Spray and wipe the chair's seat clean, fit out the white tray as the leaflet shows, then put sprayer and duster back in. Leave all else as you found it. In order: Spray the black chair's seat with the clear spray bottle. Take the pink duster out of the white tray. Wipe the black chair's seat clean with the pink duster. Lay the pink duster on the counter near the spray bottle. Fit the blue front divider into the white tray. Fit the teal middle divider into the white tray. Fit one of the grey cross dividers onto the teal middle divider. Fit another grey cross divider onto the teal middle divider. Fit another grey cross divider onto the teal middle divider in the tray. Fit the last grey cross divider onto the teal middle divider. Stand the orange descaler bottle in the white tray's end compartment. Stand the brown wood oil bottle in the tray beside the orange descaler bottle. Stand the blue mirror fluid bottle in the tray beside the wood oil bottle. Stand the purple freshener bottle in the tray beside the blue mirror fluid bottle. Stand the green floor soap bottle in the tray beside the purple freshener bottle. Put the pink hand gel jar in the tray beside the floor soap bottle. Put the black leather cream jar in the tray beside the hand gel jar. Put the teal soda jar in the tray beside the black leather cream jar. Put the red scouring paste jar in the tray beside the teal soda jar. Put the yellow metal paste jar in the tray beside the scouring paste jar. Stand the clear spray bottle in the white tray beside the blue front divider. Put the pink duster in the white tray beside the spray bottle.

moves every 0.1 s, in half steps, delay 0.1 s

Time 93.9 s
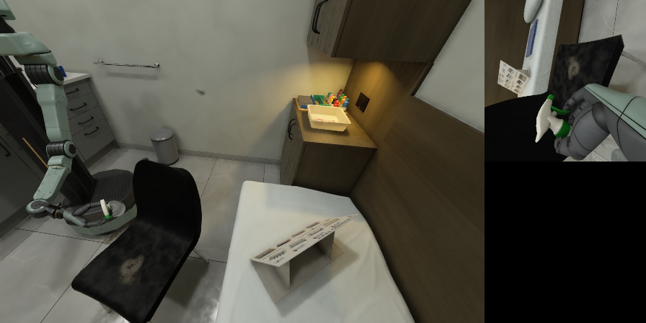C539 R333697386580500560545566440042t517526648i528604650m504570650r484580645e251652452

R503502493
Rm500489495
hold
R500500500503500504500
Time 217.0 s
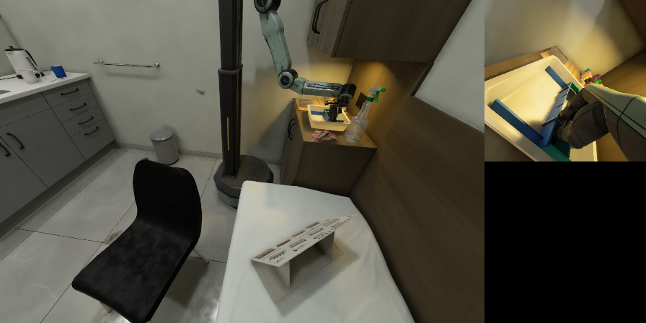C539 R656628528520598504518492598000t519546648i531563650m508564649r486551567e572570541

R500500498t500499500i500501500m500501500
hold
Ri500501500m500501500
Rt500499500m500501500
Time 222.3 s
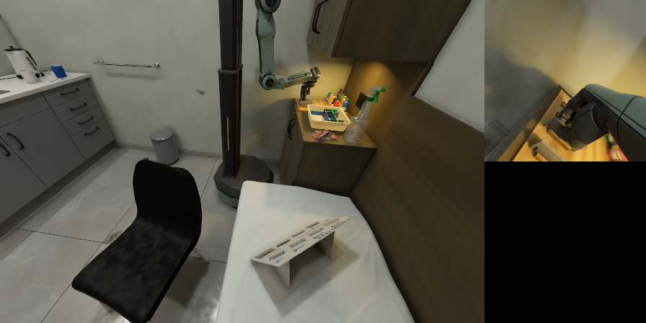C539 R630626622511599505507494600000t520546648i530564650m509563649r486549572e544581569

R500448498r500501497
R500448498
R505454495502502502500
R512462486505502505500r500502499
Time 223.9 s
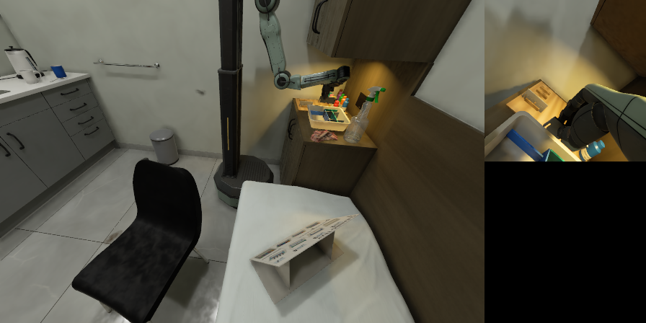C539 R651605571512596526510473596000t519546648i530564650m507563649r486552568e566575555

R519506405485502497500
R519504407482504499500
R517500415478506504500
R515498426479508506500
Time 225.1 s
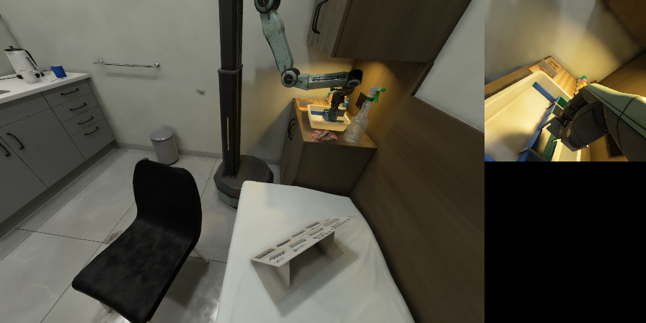C539 R658613539511599505516493598000t519546648i530564650m507563649r486552568e576569544

R498500500
R498504500502498500500
R498510500502494498500
R498520500t501517494
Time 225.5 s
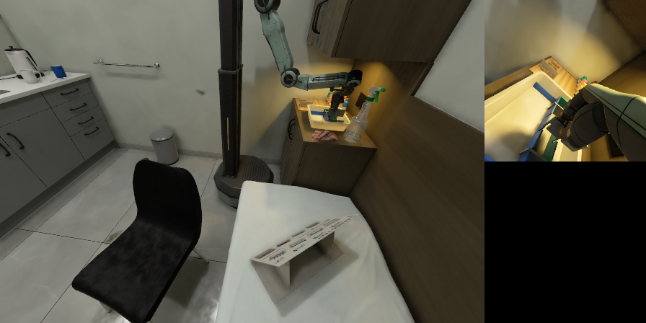C539 R657614539511599506515492599000t519546648i530564650m507563649r486552568e576569544

R500528500502498500500
R500530500
R500530500
R500532500
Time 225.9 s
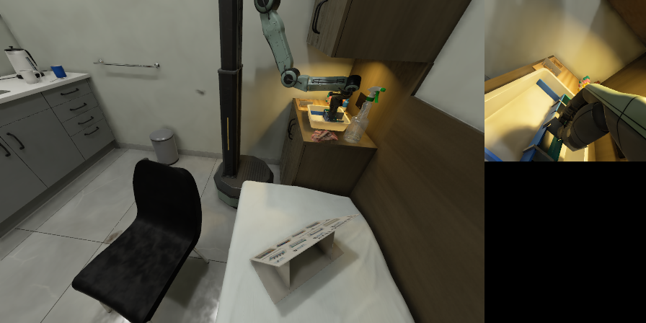C539 R657620539512599507513491599000t519546648i530563650m507563649r486552568e576569544

R500530500
R500528498498502500500
R500526498
R498514500500502500500
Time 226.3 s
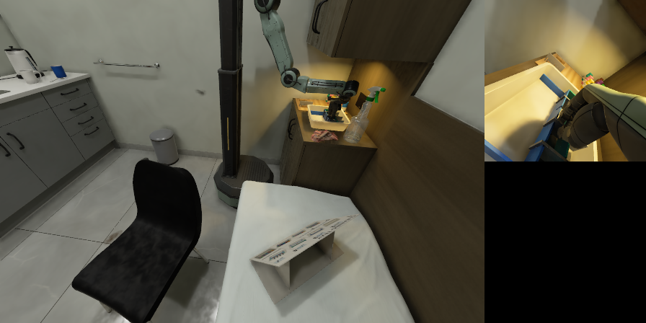C539 R657627539512599506514492599000t519546648i530563650m507563649r486552568e576569544

hold
R500500500
hold
Rt501513495i499493497m500494497
Rt500505499i500497499m500498499
R500500498t500499500i500501500m500501500
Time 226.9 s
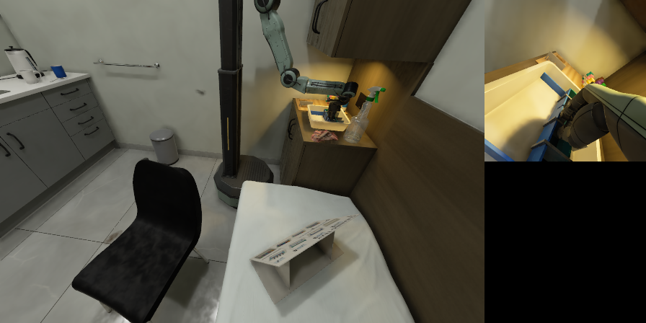C539 R657628539512599507515492599000t519546648i530563650m507563649r486552568e575569544

hold
Rt500499500i499501500m500501500
Ri500501500m500501500
R500496500t500497500i500503500m500503500
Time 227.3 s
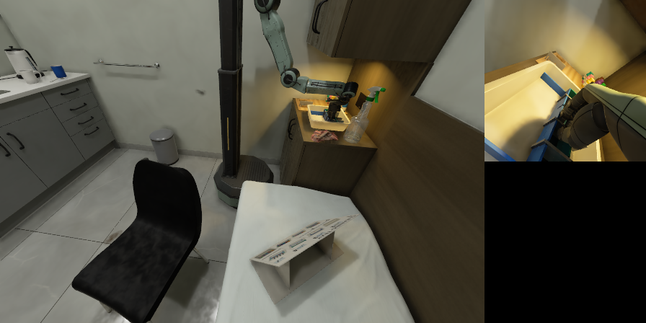C539 R657628539512599507515492599002t519544648i530565650m507565650r486552568e575569544

R500474500t500493500i500509500m500508500r500498503
R498454500t501490500i500513500m500511500r500497507
R497456505t501493500i500509500r500497508
R496468511t501497500i501504500r500498507
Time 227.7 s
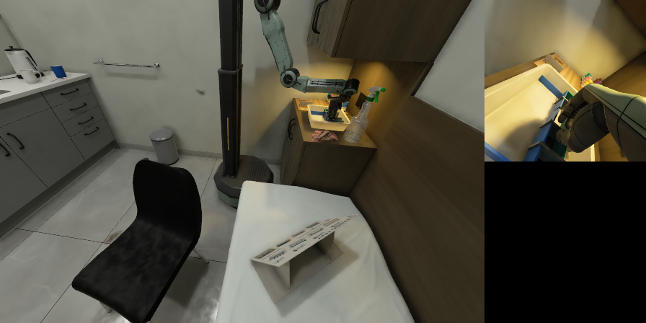C539 R657623539512599506514492599016t519538648i530573650m508572650r486550571e575569544

R489482530500498502500m501502500r500499505
R479492553499496504500
R468496579499496506500r500500502
R461496597499496506500
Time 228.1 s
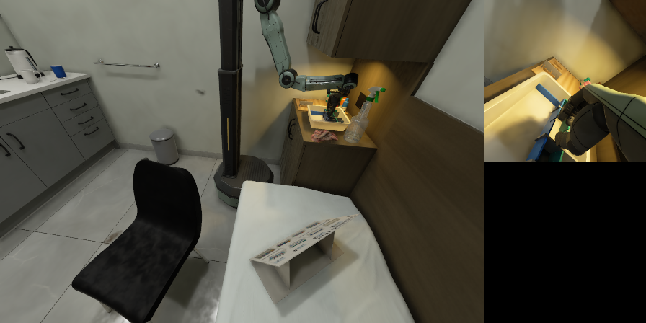C539 R654618545510599506513493599024t520534648i531577650m508577650r486548578e572571547

R459496605
R457496608501498504500
R457496608
R459496607502496502500
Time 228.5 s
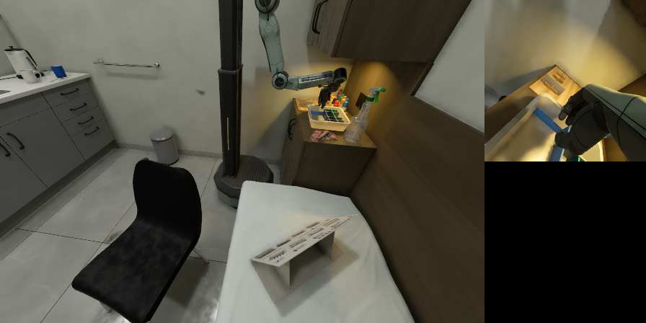C539 R645617568507600505511494599024t520534648i531577650m508578650r486548579e562576558

R459496607503496504500
R459496605501498504500
R458498601503496504500
R461500595503496506500
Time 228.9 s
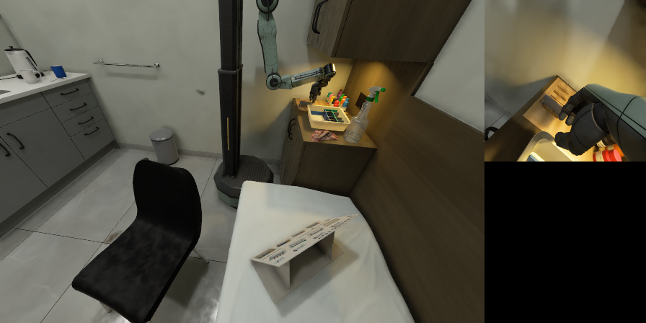C539 R636616591504600504510495599024t520534648i531577650m508578650r486548579e553579565

R470502571503496506500
R480506546
R490520524502498502500
R498530509
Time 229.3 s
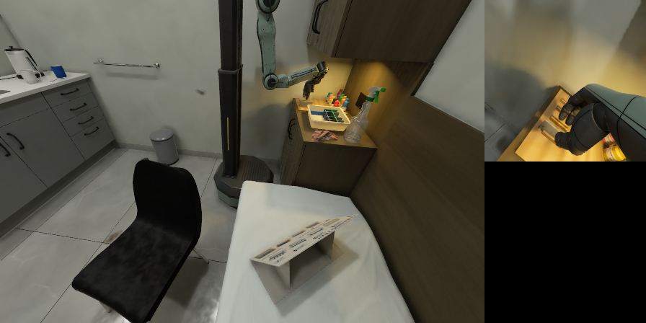C539 R629616608501600505507495600024t520534648i531577650m509578650r486548579e548580568

R500522502
R500506500
hold
hold
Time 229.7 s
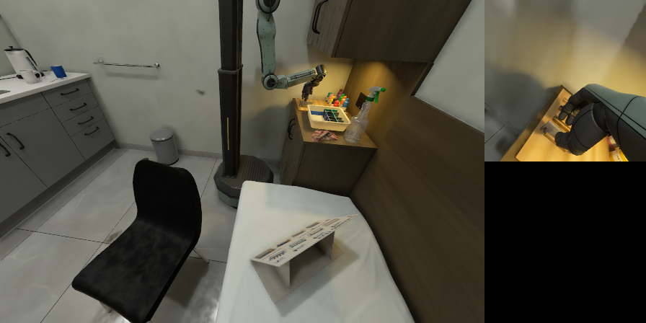C539 R629621609501600506506494600024t520534648i531577650m509578650r486548579e547580568

R500512502t500501500i500498500m500498500
R498522502t500504500i500495500m500495500
R498526502
R500524502t500504500i500495500m500495500
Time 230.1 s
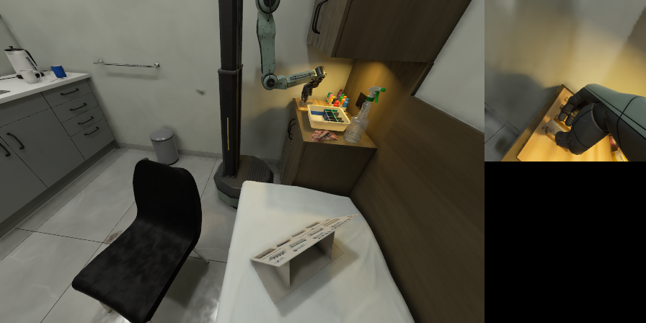C539 R628624609501600506506494600019t520537648i531574650m509574650r486548579e547580568

R500516500t500503500i500495500m500495500
R500508500t500503500i500495500m500495500
Rt500503500i500495500m500495500
Rt499504500i500495500m500495500
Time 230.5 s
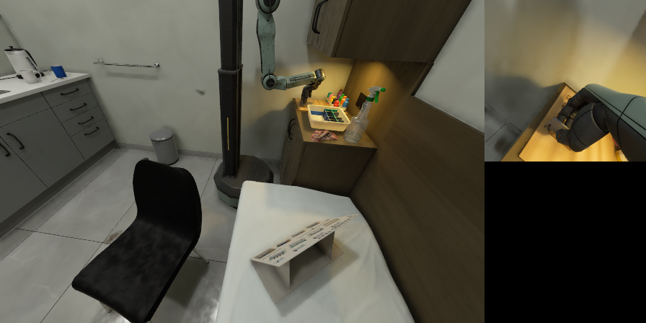C539 R628627609501600506506494600009t520540648i531568650m509568650r486548579e546580568

R500500500i500494500m500495500
Rt500504500m500496500
Rt501500500i499498499m500499500
Rt501508498i499496498m499497498r500500499
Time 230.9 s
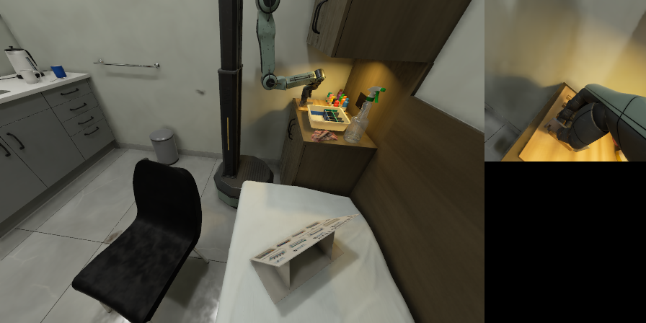C539 R628627609501600506506494600002t519543649i531564651m509563650r486548579e546580568

Rt501515495i498493497m499494497r500500496
Rt502520492i498490496m499492495
Rt502519493r500500496
Ri497489496m499491496r500500497
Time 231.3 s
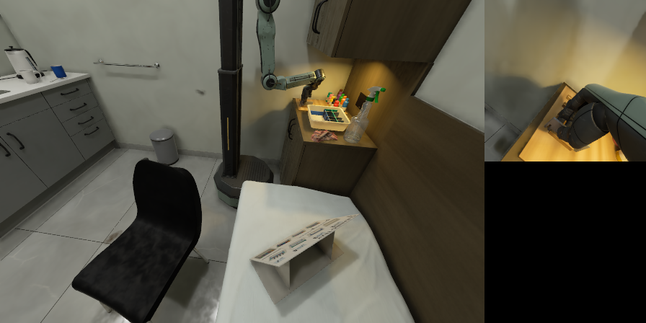C539 R628627609501600506506494600000t520545648i531564650m508563649r486548576e546580568

R500496500r500500497
R500474500r500501497
R502452498r500501497
R503452493500502502500
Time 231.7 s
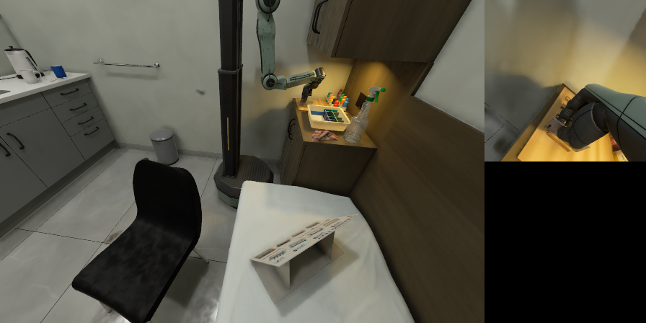C539 R629623609501600506506494600000t519545648i530563650m508562650r486549572e546580568

R507462484500504502500r500501497
R520468464501506504500
R534468443501510504500
R548470422501514504500r500502498
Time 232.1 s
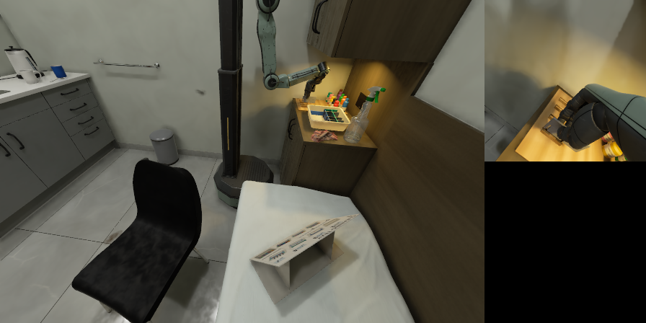C539 R632615604500600507510493599000t519545648i530563650m508562650r486550569e549580567

R554474407498514502500
R556478398498512500500
R556486396498510498500
R556492396496506499500
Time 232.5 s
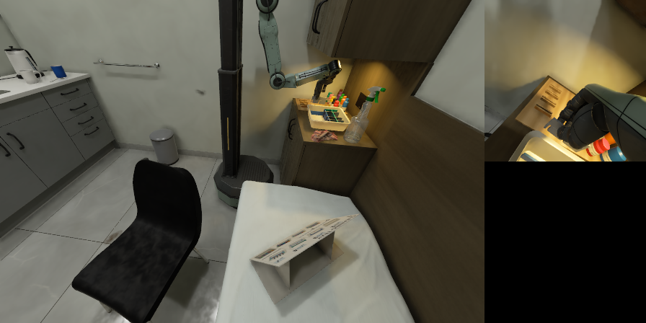C539 R643609583499600507520493598000t519545648i530563650m508562650r486552567e560577562

R556496396496502499500
R552500399498500498500
R546504406500498498500
R535506424
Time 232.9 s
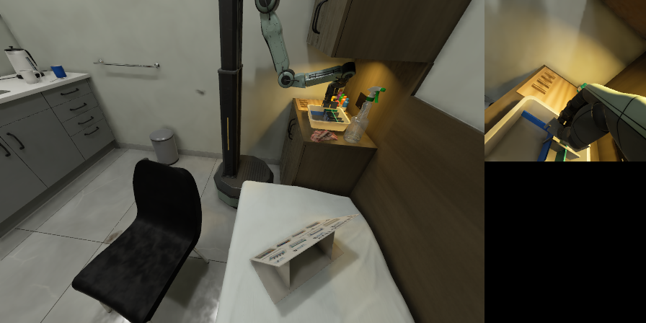C539 R655609560500600506522494597000t519545648i530563650m508562650r486552567e572572554

R525510449498498498500
R513520473498498498500
R504528491
R500520500
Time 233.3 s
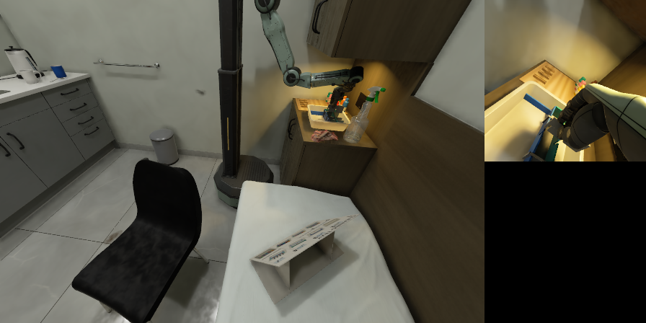C539 R659612550500600507520494598000t519545648i530563650m508562650r486552567e579568547

hold
R500500500t501519494
hold
hold
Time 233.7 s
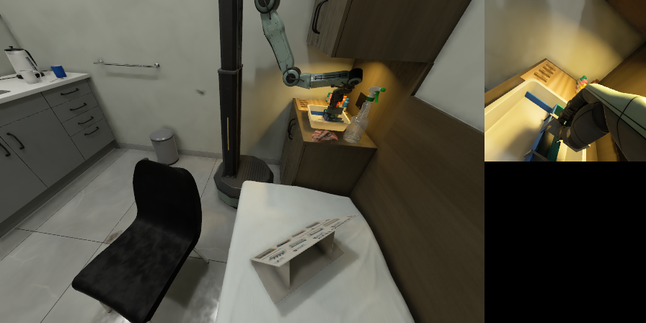C539 R659614550501600506520494598000t519545648i530563650m508562650r486552567e579568548

R500502502502494498500
R500506502504490497500
R500516502
R500526500
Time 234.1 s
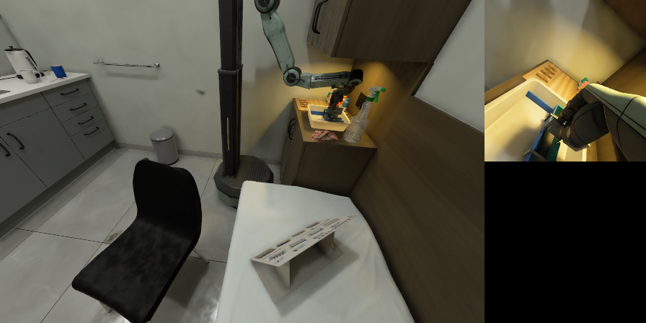C539 R660615550502600507516492598000t519545648i530563650m508563650r486552567e579568547

R500532500
R500532500
R500530500
R500530500
